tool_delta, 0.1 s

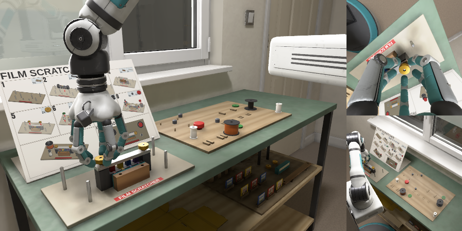R -168 253 528, 0 100 0, -67 0 74, 38, tips 0 -27 146, 26 -8 147, 16 22 146, -16 22 146, -26 -8 146. Base. Camera 1103, -1 29 96, 100 2 0

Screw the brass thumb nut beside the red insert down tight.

R500500500500500449501i500500500m500500500r500500500l499499500 B500500500
